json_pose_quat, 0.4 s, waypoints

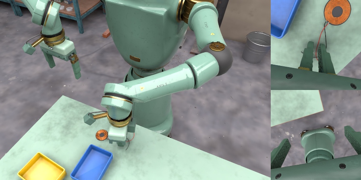R 523 -81 990, 0 0 -100, 0 -100 0, 110. L 609 204 872, 0 -1 -100, -92 -38 0, 11. Camera 891 413 1476, -60 -34 -72, -49 87 0
{"right": {"position": [0.523, -0.081, 0.990], "rotation": [0.000, 1.000, 0.000, -0.001], "gripper": 0.110}, "left": {"position": [0.609, 0.204, 0.872], "rotation": [0.001, 0.832, -0.555, 0.003], "gripper": 0.011}}

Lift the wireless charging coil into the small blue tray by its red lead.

{"right": {"position": [0.523, -0.080, 0.989]}, "left": {"position": [0.609, 0.204, 0.866], "rotation": [0.001, 0.832, -0.555, 0.002], "gripper": 0.003}}
